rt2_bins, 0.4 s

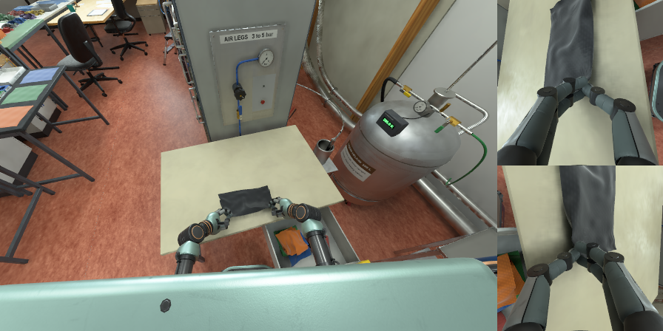R 435 -139 811, 49 39 -78, 81 13 57, 0, tips 0 -9 145, 12 0 147, -12 1 147. L 397 80 813, 54 -46 -70, -82 -13 -55, 0, tips 0 12 145, 12 3 145, -12 0 146. Base. Head -3 55. Camera 123 -4 1606, 57 -3 -82, -5 -100 0

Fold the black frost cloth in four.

0 127 128 127 128 128 128 255 128 128 128 128 128 128 128 128 128 128 128 127 128 127 128 255 128 128 128 128 128 128 128 128 128 128 128 128 128 128
